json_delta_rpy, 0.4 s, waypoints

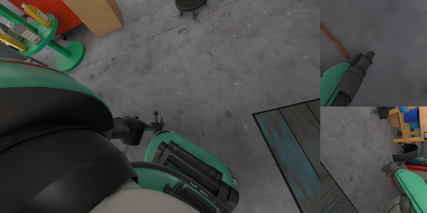R 458 -381 999, 22 -56 -80, 67 68 -30, 96, tips 15 -36 106, 21 130 107, 4 130 108, -13 131 104, -30 124 85. L 261 257 71, 48 -56 -68, 21 -68 71, 29, tips 56 -104 75, 27 -143 97, 6 -153 103, -19 -146 96, -40 -123 85. Base. Head 35 50. Camera 253 44 981, 10 37 -92, 50 -82 -28

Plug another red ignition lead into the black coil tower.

{"right": {"position": {"x": 0.4, "y": 0.7, "z": 0.2}, "thumb": {"thumb_x": 0.7, "thumb_y": -0.5, "thumb_z": 0.1}, "index": {"index_x": -0.2, "index_y": -0.3, "index_z": 0.5}, "middle": {"middle_x": 0.1, "middle_y": 0.0, "middle_z": -0.1}, "ring": {"ring_x": -0.1, "ring_y": 0.1, "ring_z": -0.1}, "little": {"little_x": -0.5, "little_y": 1.6, "little_z": -2.2}}, "left": {"position": {"x": 1.9, "y": -3.9, "z": 2.6}, "rotation": {"roll": -1.8, "pitch": -1.2, "yaw": -0.3}, "thumb": {"thumb_x": 0.1, "thumb_y": 0.0, "thumb_z": -1.0}, "index": {"index_x": 0.5, "index_y": -0.3, "index_z": -0.4}, "middle": {"middle_x": -5.0, "middle_y": 0.2, "middle_z": -2.0}, "ring": {"ring_x": 4.2, "ring_y": 1.8, "ring_z": 2.1}, "little": {"little_x": -0.2, "little_y": 0.7, "little_z": 0.6}}, "base": {"forward": 0.0, "left": -0.1, "turn_left": 0.0}, "head": {"pan": -0.1, "tilt": 0.0}}
